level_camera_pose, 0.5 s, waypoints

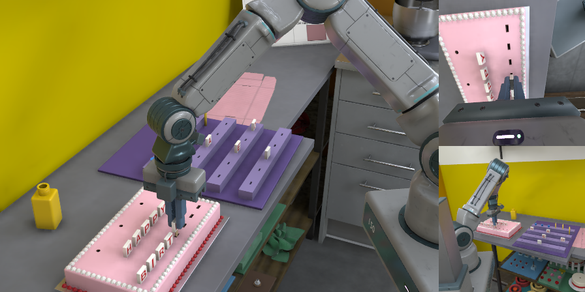R -84 719 940, 0 100 0, 92 0 -39, 7. Base. Camera 804, 0 50 86, 100 0 0
R479680485500600500592500461007 B500500500

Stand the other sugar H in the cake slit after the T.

R479685485500600501592500462005
